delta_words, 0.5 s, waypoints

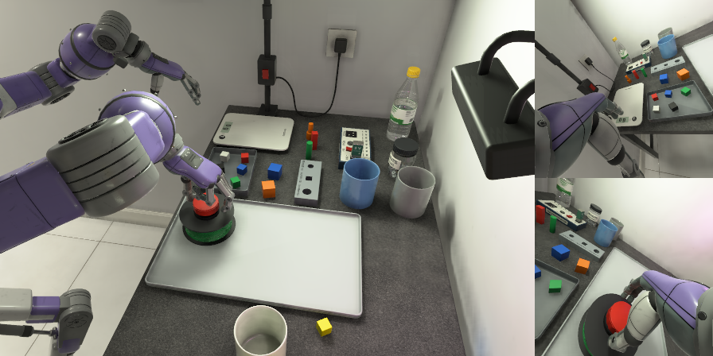R -131 569 589, 0 100 -1, 95 0 -30, 67, tips 15 6 124, 23 87 125, 6 87 125, -10 40 66. L -244 498 878, 0 100 0, -94 0 -35, 96, tips 15 12 123, 21 -106 124, 4 -106 125, -13 -107 122. Base. Camera 649, 0 65 76, 100 0 0

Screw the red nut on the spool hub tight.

R left 1 down 1 away 1 ccw 59 tipleft 1 close 1t500499500i500500500m500500500r500501500 L right 0 tipaway 0 B500500500
